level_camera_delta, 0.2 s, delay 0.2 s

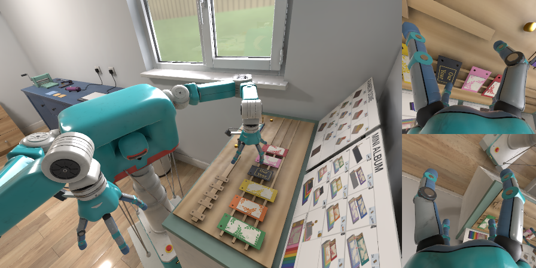R -258 402 253, -1 100 0, 80 1 60, 126, tips 0 -73 123, 72 0 123, 0 72 123, -72 0 123. L 140 542 619, 0 100 2, -55 -2 84, 109, tips 0 61 124, 93 0 111, 0 -61 123, -94 0 111. Base. Camera 611, -7 56 83, 99 13 0

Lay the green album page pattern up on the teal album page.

R500501500500500500500 L462509405500514500501t500500500i502500498m500500500r497500497 B500500500
